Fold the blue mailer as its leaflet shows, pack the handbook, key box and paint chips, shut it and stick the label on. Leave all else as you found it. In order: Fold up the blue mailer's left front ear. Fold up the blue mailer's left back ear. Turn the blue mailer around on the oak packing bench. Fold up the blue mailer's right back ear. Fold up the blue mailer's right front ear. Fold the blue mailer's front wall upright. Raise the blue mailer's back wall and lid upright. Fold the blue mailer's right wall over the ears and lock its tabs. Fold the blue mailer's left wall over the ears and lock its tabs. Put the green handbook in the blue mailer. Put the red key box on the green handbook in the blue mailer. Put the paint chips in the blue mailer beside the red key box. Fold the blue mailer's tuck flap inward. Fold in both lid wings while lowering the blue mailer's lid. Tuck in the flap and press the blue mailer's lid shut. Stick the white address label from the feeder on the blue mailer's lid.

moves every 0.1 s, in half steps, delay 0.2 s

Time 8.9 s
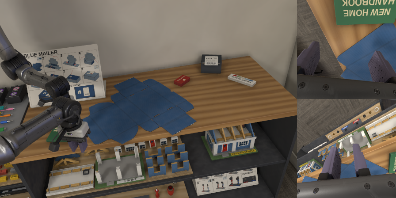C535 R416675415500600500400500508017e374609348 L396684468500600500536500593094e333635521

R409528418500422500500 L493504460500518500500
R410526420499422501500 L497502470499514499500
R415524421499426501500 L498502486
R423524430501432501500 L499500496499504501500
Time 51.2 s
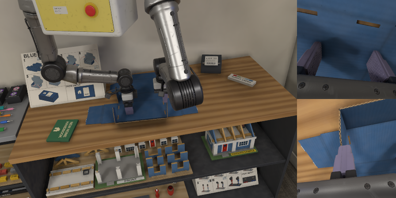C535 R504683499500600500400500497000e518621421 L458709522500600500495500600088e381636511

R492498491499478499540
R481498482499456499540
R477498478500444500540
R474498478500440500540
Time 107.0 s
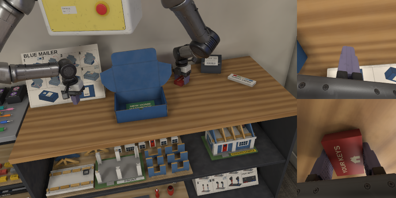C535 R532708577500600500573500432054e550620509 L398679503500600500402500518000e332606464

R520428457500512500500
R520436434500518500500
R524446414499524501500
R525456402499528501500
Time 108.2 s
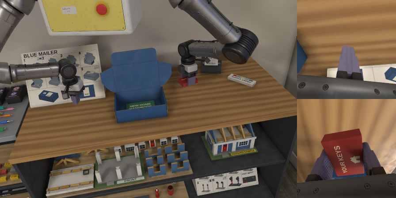C535 R534683532500600500536500407054e574608467 L398679503500600500402500518000e332606464

R406498462500514500500
R396500480499510501500
R390500494499508501500e421560501
R390500497500506500500e414558505
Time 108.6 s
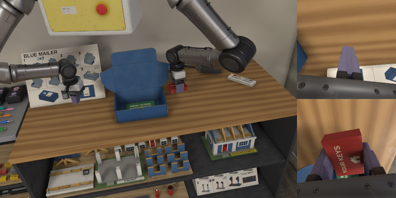C535 R518682519500600500522500403054e567612458 L399679502500600500402500518000e332606464

R388502495500506500500e412552506
R390502497500506500500
R388500495500506500500
R388500495500506500500
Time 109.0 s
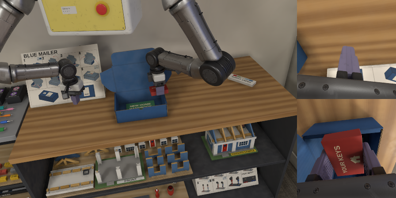C535 R495682517500600500517500401054e550624458 L398679503500600500402500518000e332606464

R394500496500506500500
R403500496500506500500
R425500496
R451500497499502501500
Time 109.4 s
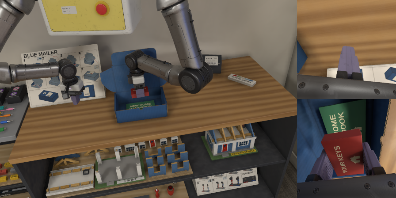C535 R471682516500600500512500401054e531632461 L398679503500600500402500518000e332606464

R477500499
R494500500500502500500
hold
hold
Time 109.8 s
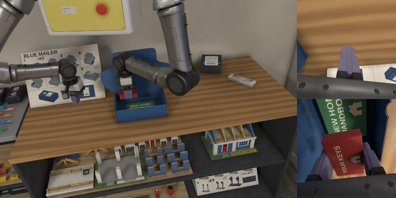C535 R460682516500600499510499401054e521634462 L398679503500600500402500518000e332606464

R500530511
R499560523
R499574525
R499572520
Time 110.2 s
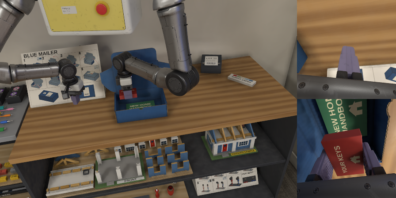C535 R459685516500600500510500400054e521634463 L399679503500600500402500518000e332606464

R500562511
R498548507
R498530504
R500518500
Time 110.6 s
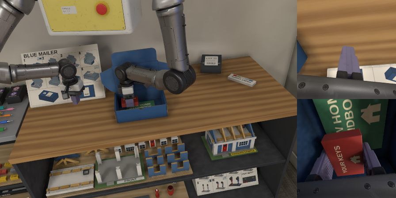C535 R459700520500600499510499400054e518635467 L398679503500600500402500518000e332606464

hold
hold
hold
R500500500500500500520
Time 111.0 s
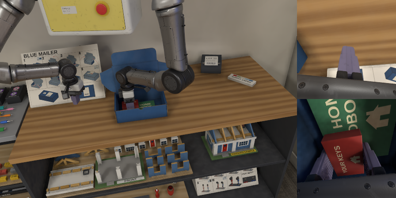C535 R459704521500600500510500400054e517636468 L399679503500600500402500518000e332606464

hold
hold
hold
hold
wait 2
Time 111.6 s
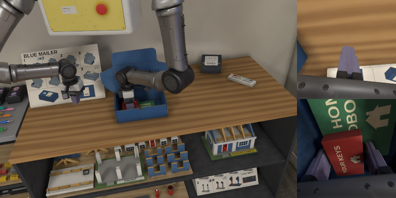C535 R459704521500600500510500400074e517636468 L398679503500600500402500518000e332606464

hold
R502480496
R505444490e512496478
R512420481e521494467
R522412471
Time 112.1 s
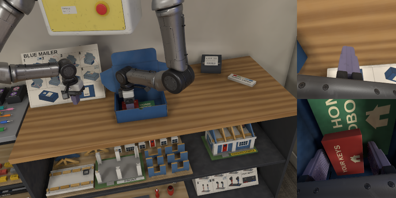C535 R459703521500600500510500400074e518636468 L398679503500600500402500518000e332606464

R542422472500502500500
R564440478500506500500
R585462485500508500500
R602476494500510500500
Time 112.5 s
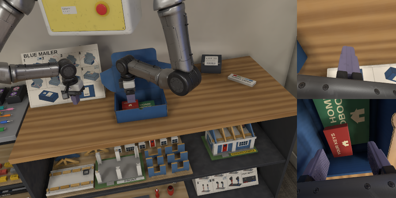C535 R464686516500600500509500400074e524634461 L398679503500600500402500518000e332606464

R610486500499510499500
R612488505499510499500
R610490506500512500500
R611492510500514500500e571456482
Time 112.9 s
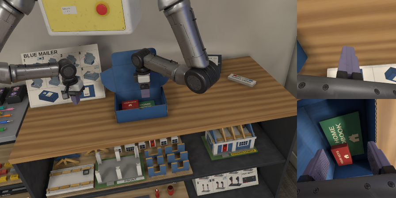C535 R484680514500600500503500400074e540628455 L399679503500600500402500518000e331606464

R611494516500516500500
R610496520500516500500
R610498520501516499500
R611498522501516499500
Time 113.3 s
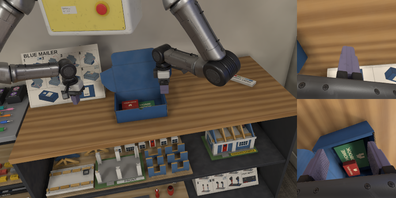C535 R507678517499600500493500400074e556619452 L398679503500600500402500518000e332606464

R608496522500516500500
R610496523500518500500e542460501
R608498527500518500500e535468505
R602502533500518500500
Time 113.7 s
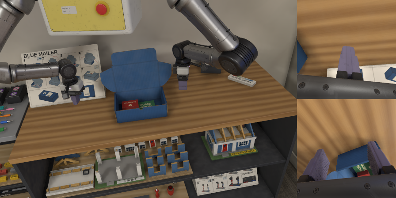C535 R531677521500600500481500402074e569609452 L398679503500600500402500518000e332606464

R599502544499518499500
R598504551499518499500
R597504557501518499500
R596504558501520499500
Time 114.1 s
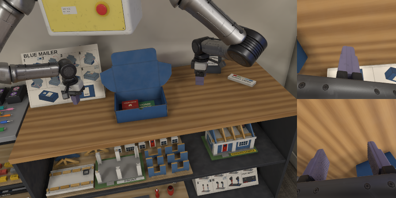C535 R555677530500600499466499406074e576603457 L399679503500600500402500518000e331606464

R593506558500520500500
R592506559500520500500
R594506559500518500500
R596504558501518499500
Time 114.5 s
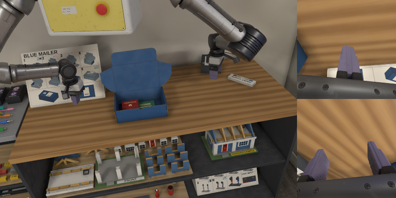C535 R576679542499600500453499412074e578604467 L398679503500600500402500518000e331606464

R595504557501520499500
R593506558499520499500
R592506556499518499500
R588506555501518499500
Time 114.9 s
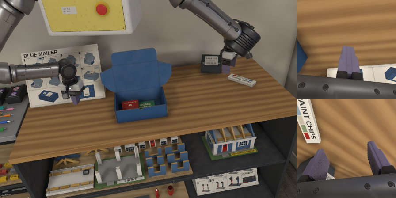C535 R593680553499600500442500418074e577605478 L399679503500600500402500518000e332606464

R574504546501516499500
R553504533500510497500
R531502521
R513502507499502499500
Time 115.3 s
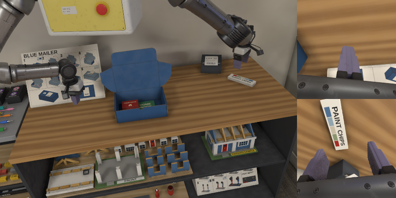C535 R611681564499600500432499427074e575604498 L399679503500600500402500518000e332606464

hold
hold
hold
hold
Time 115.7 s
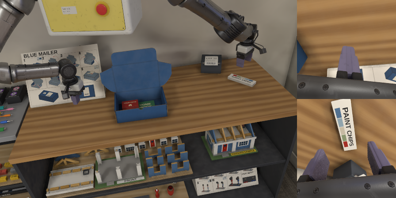C535 R615681567499600500430499428074e574603505 L398679503500600500402500518000e332606464

R501504499 L500504500
R501518499e497520500 L500516500e500516500
R500534500e499538499 L500534500e500534500
R497548500e497548500 L500548500e500546500
R500554500e496546507 L500554500e503546500
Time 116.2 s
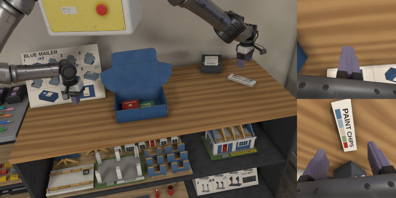C535 R616684567500600500430500428074e573607505 L399682503500600500402500518000e332610464

R500552500e496544507 L500552500e503546500
R499546501e499542501 L500544500e500544500
R500540500e502542496 L500540500e500542500
R500530500e505542490 L500530500e497540500
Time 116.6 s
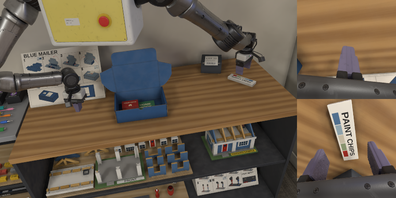C535 R615695567500600500430500428074e573616506 L398693503500600500402500518000e332619464

R500516500e506528489 L500516500e497526500
Re503510494
hold
hold
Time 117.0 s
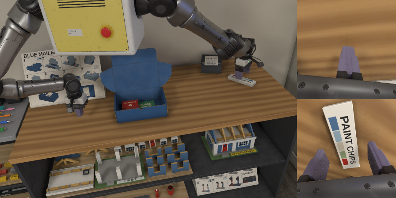C535 R615700567500600500430500428074e574622504 L398698503500600500402500518000e332625464

hold
R501516499
R501530499
R499534501
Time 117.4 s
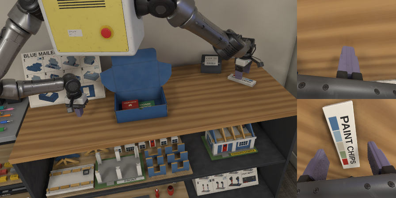C535 R615700567500600500430500428074e574622504 L398698503500600500402500518000e332625464

R499532499
R501524499
R500516500
hold
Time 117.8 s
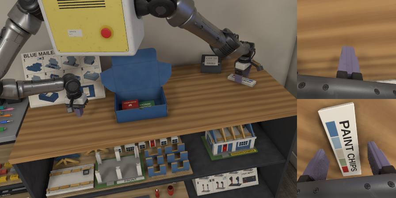C535 R616706567500600500430500428074e571623510 L398698503500600500402500518000e332625464

R500502500
hold
hold
R500500500500500500497
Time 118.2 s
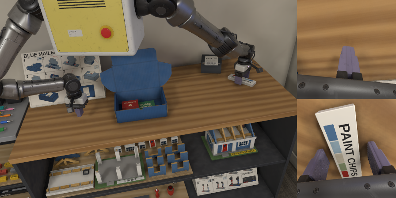C535 R616708567500600500430500428074e570623512 L398698503500600500402500518000e332625464

hold
hold
R500500500500500500497
hold
R500500500500500500497
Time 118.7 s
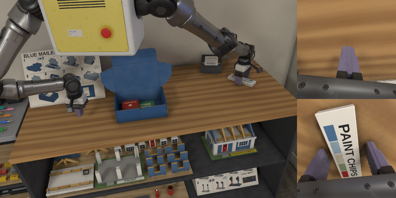C535 R616708567500600500430500428068e570623512 L398698503500600500402500518000e332625464

hold
R500500500500500500497
hold
R500502500500500500497
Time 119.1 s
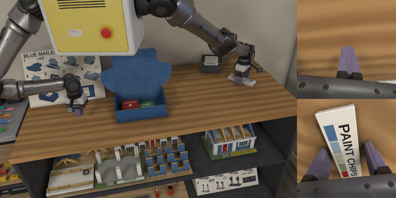C535 R616708567500600500430500428062e570623512 L398698503500600500402500518000e332625464

hold
R500500500500500500497
hold
R500500500500500500497
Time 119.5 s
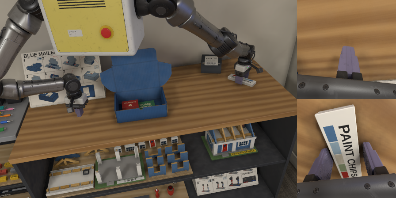C535 R616708567500600500430500428056e570623512 L398698503500600500402500518000e332625464

hold
R499500501500500500497
hold
R500500500500500500497
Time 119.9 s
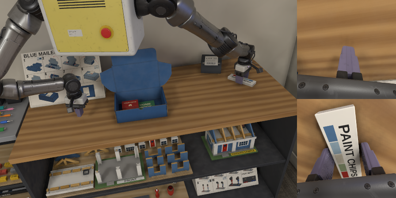C535 R616708567500600500430500428050e570623512 L398698503500600500402500518000e332625464

hold
R500500500500500500497
hold
R500500500500500500497
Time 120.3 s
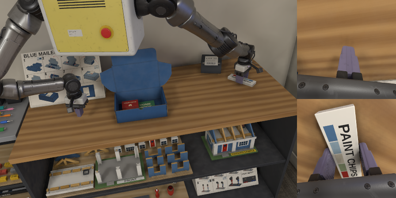C535 R616708567500600500430500428045e570623512 L398698503500600500402500518000e332625464

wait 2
R500496500
R493472496500498500500
R485444490500496500500
R467436474500492500500
R446444463500486500500
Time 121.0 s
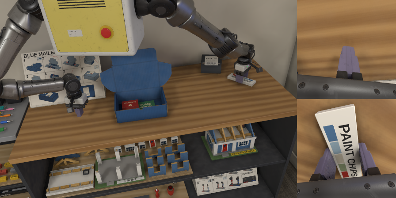C535 R615706567500600500431500428044e571623509 L398698503500600500402500518000e332625464

R428458450500480500500
R417470441500476500500
R413476437500476503500
R411478438500474503500
